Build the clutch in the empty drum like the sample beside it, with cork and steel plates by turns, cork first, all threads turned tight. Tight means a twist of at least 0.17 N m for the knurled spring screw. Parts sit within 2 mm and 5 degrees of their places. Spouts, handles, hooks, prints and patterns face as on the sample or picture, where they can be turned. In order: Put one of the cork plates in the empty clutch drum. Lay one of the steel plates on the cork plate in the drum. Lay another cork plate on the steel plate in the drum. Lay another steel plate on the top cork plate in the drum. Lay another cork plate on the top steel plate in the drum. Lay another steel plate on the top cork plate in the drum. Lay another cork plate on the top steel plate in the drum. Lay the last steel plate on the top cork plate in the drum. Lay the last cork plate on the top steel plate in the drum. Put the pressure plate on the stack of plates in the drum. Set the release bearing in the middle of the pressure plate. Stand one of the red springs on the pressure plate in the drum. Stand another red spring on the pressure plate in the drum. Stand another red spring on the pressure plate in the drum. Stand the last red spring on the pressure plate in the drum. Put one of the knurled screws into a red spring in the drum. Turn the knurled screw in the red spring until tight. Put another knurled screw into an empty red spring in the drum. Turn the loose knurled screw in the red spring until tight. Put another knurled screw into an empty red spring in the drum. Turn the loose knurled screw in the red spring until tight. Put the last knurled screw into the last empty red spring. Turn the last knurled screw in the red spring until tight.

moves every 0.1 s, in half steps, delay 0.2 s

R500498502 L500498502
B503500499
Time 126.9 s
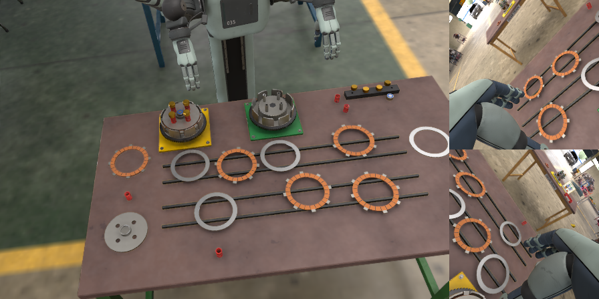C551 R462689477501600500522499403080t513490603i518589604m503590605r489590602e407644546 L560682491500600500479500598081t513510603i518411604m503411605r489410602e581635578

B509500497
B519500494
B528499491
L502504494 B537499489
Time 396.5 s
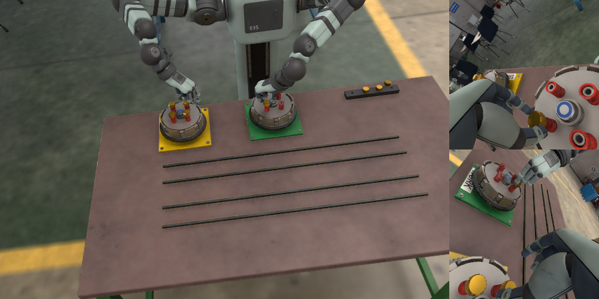C551 R453722485500600500591500458035t512506605i512572606m505536562r491534555e402666556 L517730487500600500590500457014t516479604i514442605m506463553r491464546e585660523

L577478527500478500500t498500500i499500500m500500505r500502505
L597488532500472502500m500500504r500501504
L605494537500470500500t499499500m500500503r500500503
L604498539500470500500e598504560
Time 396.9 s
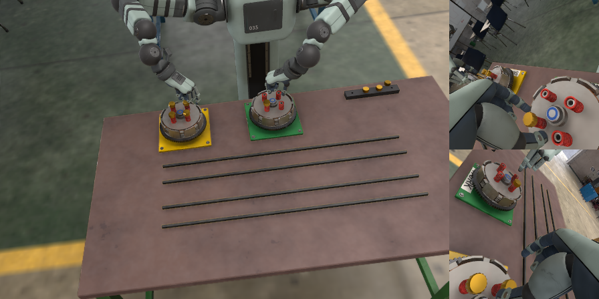C551 R452722486500600500591500458035t512506605i512572606m505536562r491534555e402666556 L528724490500600500595500470020t514484604i513438605m506463560r492466553e596656529

L603500536500470500500e593512566
L603502536502470500500
L603504536502470500500
L603506534500470500500
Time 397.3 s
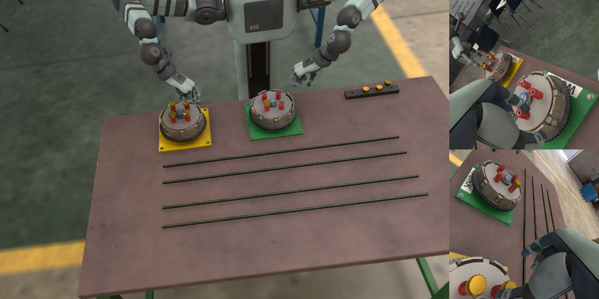C551 R453722486500600500591500458035t512506605i512572606m505536562r491534555e402666556 L554724499500600500600500496020t513483604i513438605m506463562r492466555e623657547

L603506536500470498500
L603508536500468498500
L603510536500470500500e552556584
L603512534500470500500e545568578
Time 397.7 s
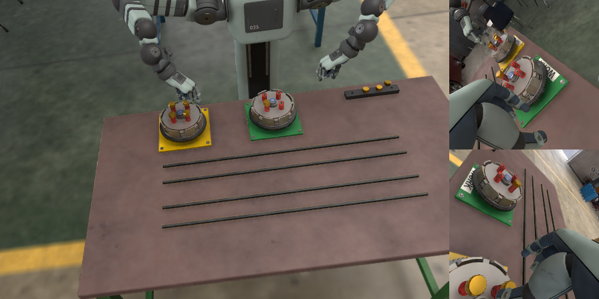C551 R453722486500600500591500458035t512506605i512572606m505536562r491534555e402666556 L574725505500600500599500516020t513483604i513438605m506463562r492466555e635661561

L601514534502470500500e537580570
L601514534502470498500e528592557
L601516534500470498500
L603520534500470498500
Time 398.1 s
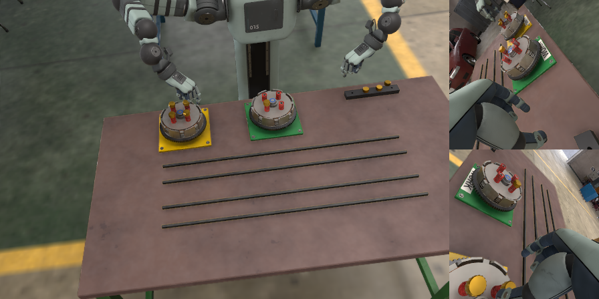C551 R453722486500600500591500458035t512506605i512572606m505536562r491534555e402666556 L596728513499600500592501538020t513483604i513438605m506463562r492466555e645677579

Re502498498 L599522532500470498500e502566542
L587524530502474498500e496542542
L575524527502478498500e496518540
L569524523500480498500e496506538
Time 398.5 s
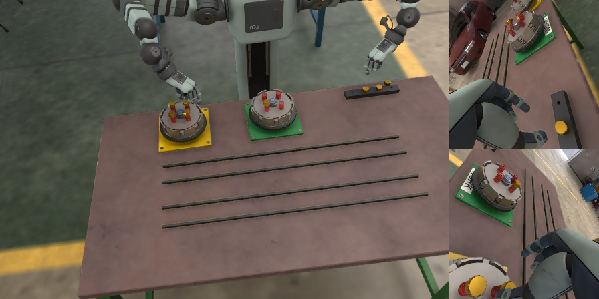C551 R453722486500600500591500458035t512506605i512572606m505536562r491534555e402666556 L620734521499600500580501560020t513483604i513438605m506463562r492466555e647698593

L565530523500480498500e496504536
L559538523500480498500e494506536
L543540516500486498500e497500526
L524534509e497498514
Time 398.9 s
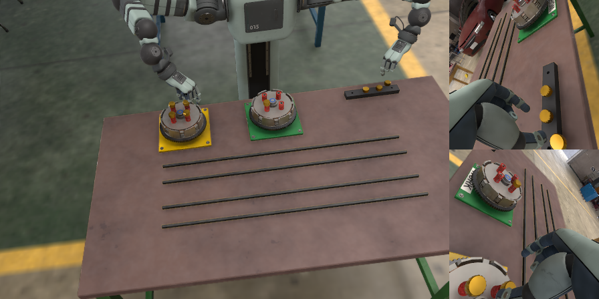C551 R453722486500600500591500458035t512506605i512572606m505536562r491534555e402666556 L632740525499600500571500570020t513483604i513438605m506463562r492466555e646699600

L508520504500498500500e500496506
Le500498502
hold
hold
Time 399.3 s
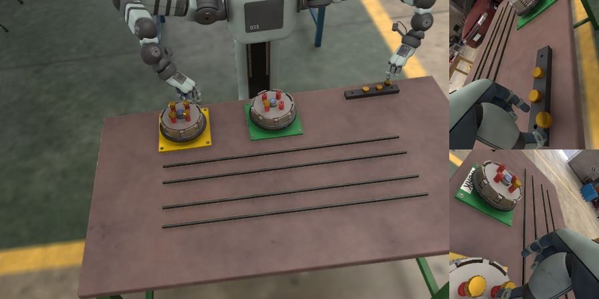C551 R453722486500600500591500458035t512506605i512572606m505536562r491534555e402666556 L637746527500600500568500573020t513483604i513438605m506463562r492466555e645699604

hold
hold
L496498500
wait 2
L498502500
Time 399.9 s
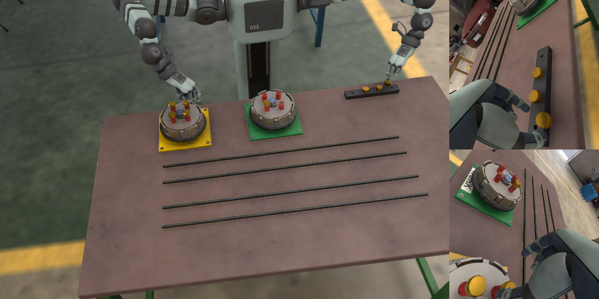C551 R453722486500600500591500458035t512506605i512572606m505536562r491534555e402666556 L637746526500600500568500573020t513483604i513438605m506463562r492466555e645699604

L494518496
L490534492
L492536494
L496530498
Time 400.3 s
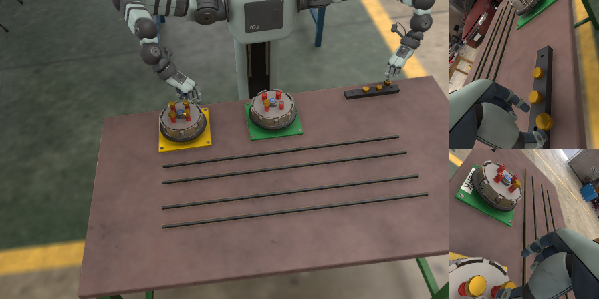C551 R453722486500600500591500458035t512506605i512572606m505536562r491534555e402666556 L636748526500600500568500573020t513483604i513438605m506463562r492466555e645699604

L498518500
hold
hold
hold
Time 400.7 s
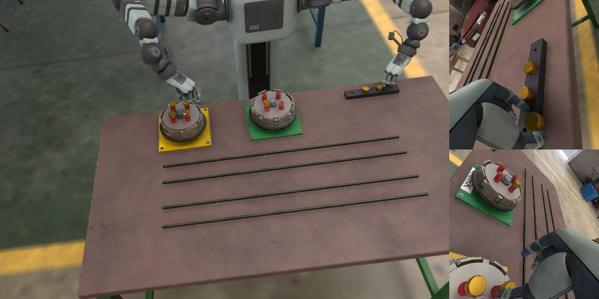C551 R453722486500600500591500458035t512506605i512572606m505536562r491534555e402666556 L635754524500600500568500573020t513483604i513438605m506463562r492466555e646700604

Lt500497500i500504500
Lt500496500i500505500
Lt500496500i500505500
Lt500497500i500505500
Lt500497500i500505500
Lt499497500i500506500
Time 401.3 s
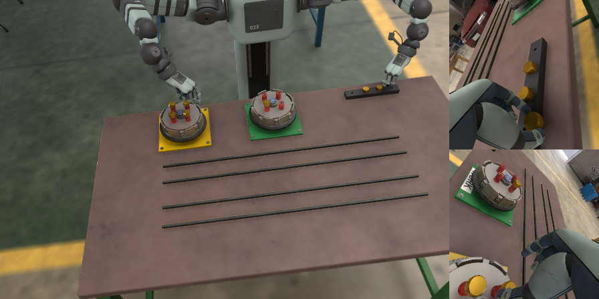C551 R453722486500600500591500458035t512506605i512572606m505536562r491534555e402666556 L635754524500600500568500573015t513480604i513443605m506463562r492466555e646700604

Lt500498500i500504499
Lt501492498i502509497m500500499r500500499
Lt502485496i503514495m500500497r500500497
Lt502483495i503515494
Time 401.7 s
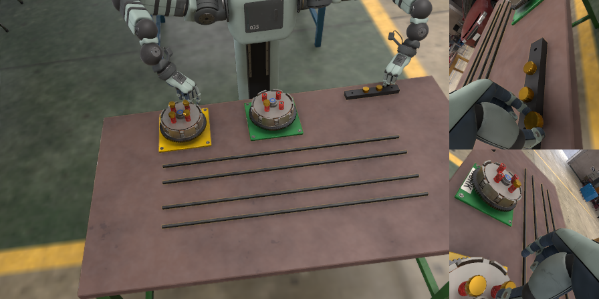C551 R453722486500600500591500458035t512506605i512572606m505536562r491534555e402666556 L635754524500600500568500573012t512479605i513446606m506463562r492466555e646700604

Lt501482495i502516494m500500497r500500498
Lm500500497r500500498
Lt502483495r500500498
Lm500500497r500500498
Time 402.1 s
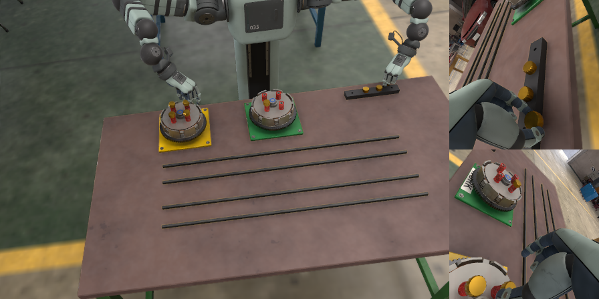C551 R453722486500600500591500458035t512506605i512572606m505536562r491534555e402666556 L635754524500600500568500573010t513478604i514447605m506463559r492466553e646700604

hold
Lm500500498r500500498
L498496502m500500498
L498486504
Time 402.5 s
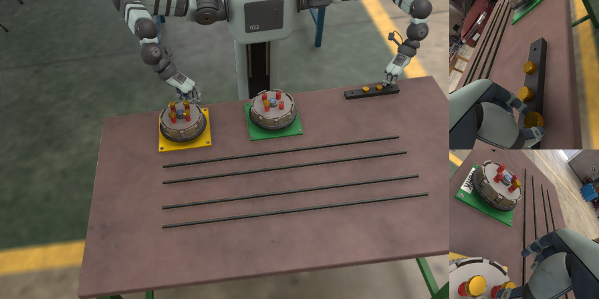C551 R453722486500600500591500458035t512506605i512572606m505536562r491534555e402666556 L635754524500600500568500573010t513478604i513447605m506463555r492466550e646700604

L500472502m500499499r500499498
L494454500
L486436499
L466430495
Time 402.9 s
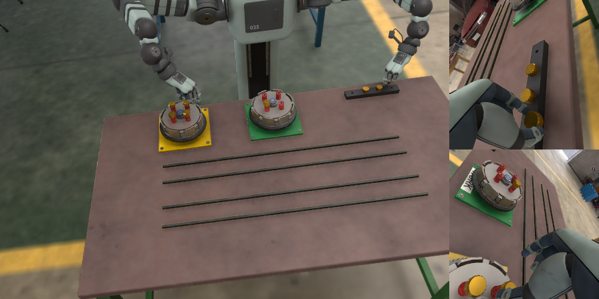C551 R453722486500600500591500458035t512506605i512572606m505536562r491534555e402666556 L635751525500600500568500573010t513478604i513447605m506463553r492466548e646699604

L440434489r500499500
L419444485
L407454482
L403462480
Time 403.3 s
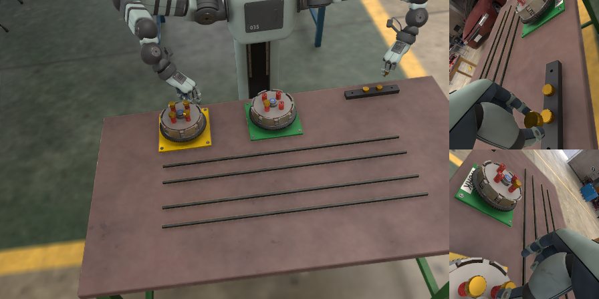C551 R453722486500600500591500458035t512506605i512572606m505536562r491534555e402666556 L628738523500600500568500573011t513478604i513447605m506462553r492465547e646698601

L401468482
L401472480500498502500
L401474478
L401478476
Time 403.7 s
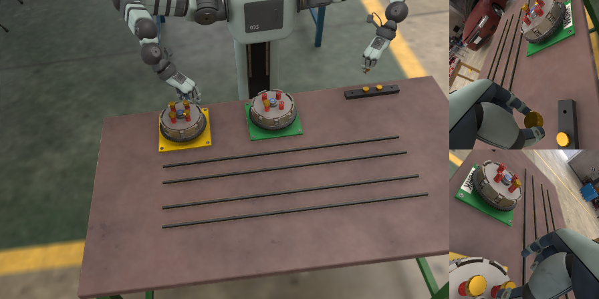C551 R453722486500600500591500458035t512506605i512572606m505536562r491534555e402666556 L607729519500600500568500573011t513478604i513447605m506462553r492464547e647694593

L401480474
L403482472e482456413
L401484472498498502500
L399486476
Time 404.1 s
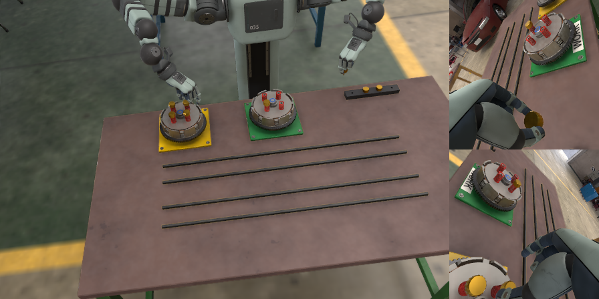C551 R453722486500600500591500458035t512506605i512572606m505536562r491534555e402666556 L585725513500600500567500574011t513478604i513447605m506462553r492464547e646684579

L399486482
L398488488
L398490490498500500500e434458411
L396492490e424462413
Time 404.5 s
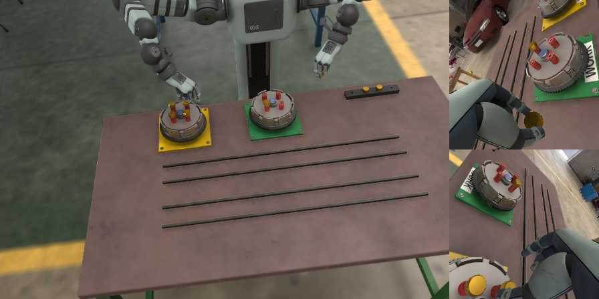C551 R453722486500600500591500458035t512506605i512572606m505536562r491534555e402666556 L563722507499600500567501574011t513478604i513447605m506462553r492464547e638674559

L398494488e417464422
L399496486e411470430
L399500484e405476436
L407504484498498502500e408484446
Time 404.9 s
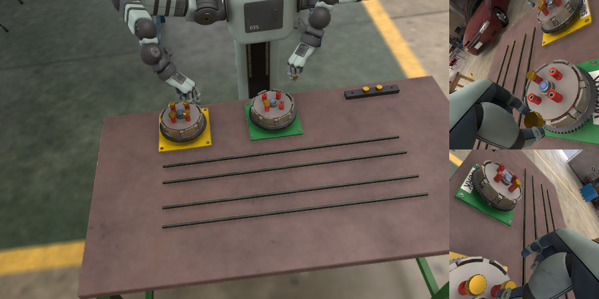C551 R453722486500600500591500458035t512506605i512572606m505536562r491534555e402666556 L541720504499600499567501574011t513478604i513447605m506462553r492464547e622665540

L419510485e418494456
L442520490
L474530497
L496528502
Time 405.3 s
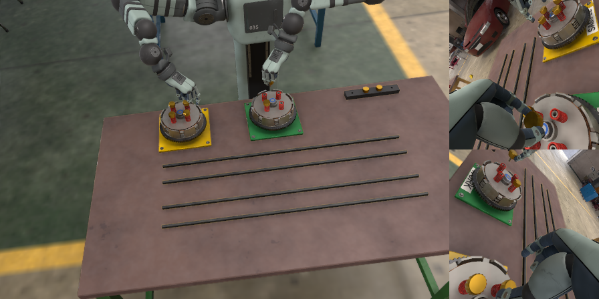C551 R452722486500600500591500458035t512506605i512572606m505536562r491534555e402666556 L520721500499600499566502575011t513478604i513447605m506462553r492464547e602661528

hold
L502502502
hold
hold
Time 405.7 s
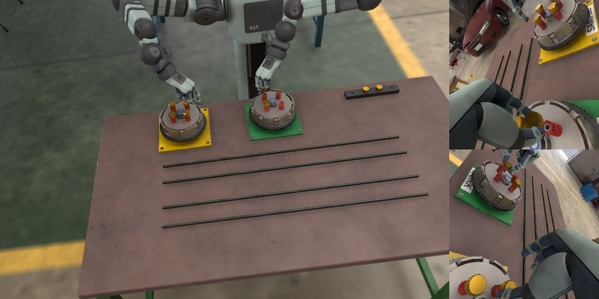C551 R453722486500600500591500458035t512506605i512572606m505536562r491534555e402666556 L516727499498600499566502575011t513478604i513447605m506462553r492464547e598663525

hold
L504498502
L506498502
L506498504
